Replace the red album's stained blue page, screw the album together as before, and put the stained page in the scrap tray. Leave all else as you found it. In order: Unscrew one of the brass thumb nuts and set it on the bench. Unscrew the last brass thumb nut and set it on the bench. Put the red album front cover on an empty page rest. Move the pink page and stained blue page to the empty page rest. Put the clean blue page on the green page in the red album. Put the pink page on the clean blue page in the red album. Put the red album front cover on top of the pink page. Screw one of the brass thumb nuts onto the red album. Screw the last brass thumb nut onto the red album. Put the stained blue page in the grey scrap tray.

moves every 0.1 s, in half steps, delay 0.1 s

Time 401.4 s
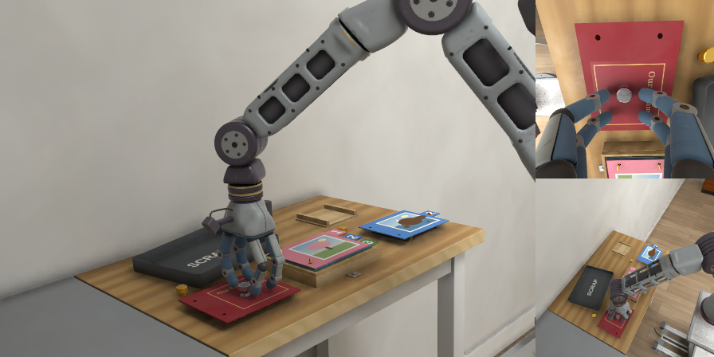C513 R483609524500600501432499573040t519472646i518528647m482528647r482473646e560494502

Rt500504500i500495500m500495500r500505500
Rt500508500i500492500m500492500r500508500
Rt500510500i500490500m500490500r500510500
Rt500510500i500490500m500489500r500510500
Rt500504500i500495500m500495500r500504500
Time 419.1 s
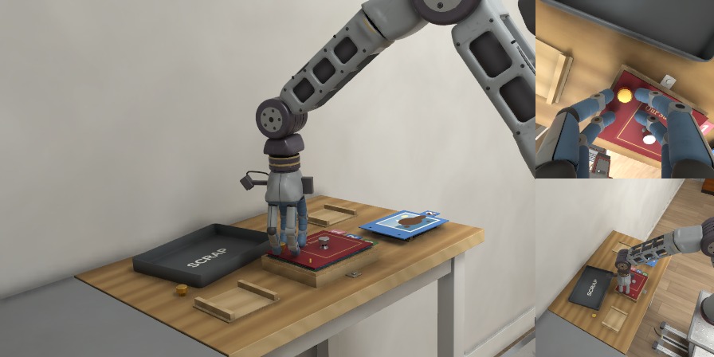C513 R502605558500600501518499598029t519478647i518522647m482522647r482478647e570491516

R494500517500374500500
R491500515500374500500
R487502513498372499500
R484500511500372500500
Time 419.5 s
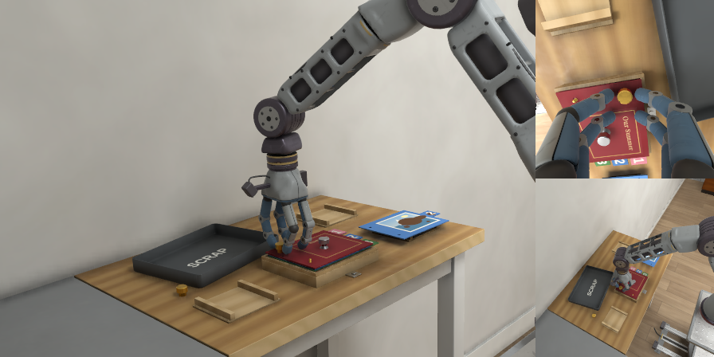C513 R500605561500600501434499575029t519478647i518522647m482522647r482478647e568492518

R481502507500372500500
R480498502499374502500
R480500497498374499500
R483500494500372500500
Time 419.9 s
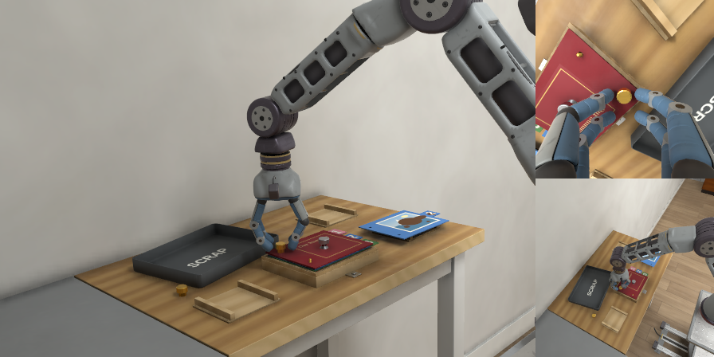C513 R497605563500600501400500495029t519478647i518522647m482522647r482478647e566494519

R483500490500372500500
R487500487500374500500
R489500484500374500500
R494500482500372500500
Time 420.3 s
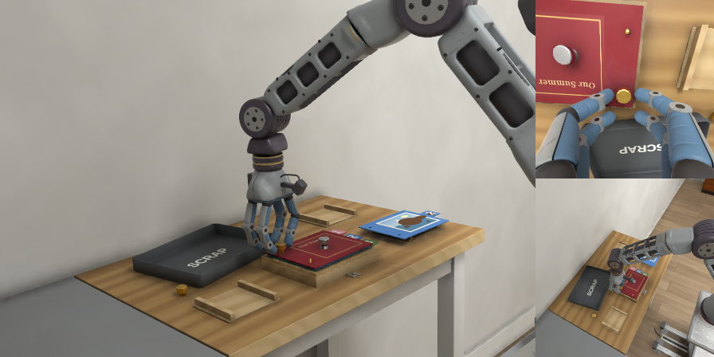C513 R493605561500600501441501419029t519478647i518522647m482522647r482478647e564495518

R498500480498372499500
R503500480498372499500t500502500i500498500m500497500r500502500
R506500483500374500500t500505500i500495500m500494500r500505500
R509500485499382502500t500505500i500495500
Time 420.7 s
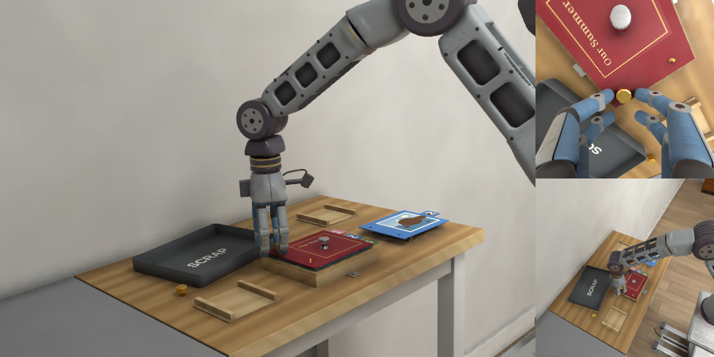C513 R493605557500600501527500404028t519478647i518522647m482522647r482478647e564495517

R506500490500422500500t500505500i500495500m500494500r500505500
R502500497500468500500t500503500i500495500m500495500r500505500
Rt500505498i500493498m500493497r500506498
R500500500t500515493i500479490m500480490r500519491
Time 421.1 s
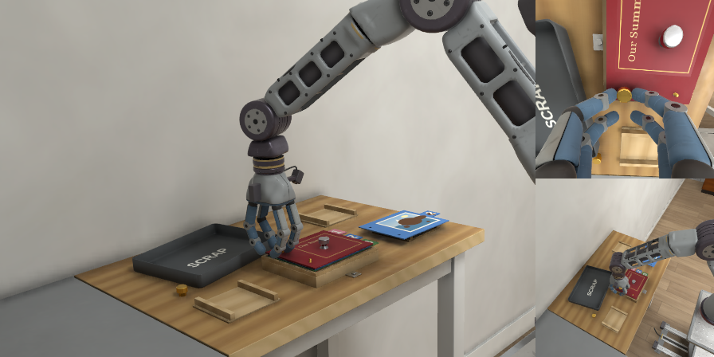C513 R494605555500600501575501433018t519483647i518517647m482514647r482485647e565493515

R500500500500508500500t500522489i500469483m500472484r500528485
R496500507500550500500t500520490i500472485m500480489r500520489
R492498514500596500500t500520491i500472486m500483491r500518491
R491500518500622500500r500517491
